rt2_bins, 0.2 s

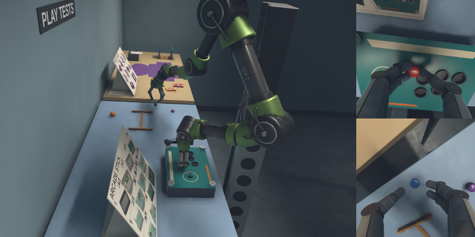R 454 -616 50, 0 0 -100, -96 26 0, 43, tips 0 -30 146, 12 29 147, -12 29 147. L 165 109 79, -1 0 -100, 26 -97 0, 15, tips 0 16 145, 12 -16 147, -12 -17 147. Base. Camera 81 1106 820, 10 -88 -46, -98 -16 8

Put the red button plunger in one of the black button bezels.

0 128 128 128 128 128 128 169 128 128 128 128 128 128 128 128 128 128 128 129 128 128 128 255 128 128 128 128 128 128 128 128 128 128 128 128
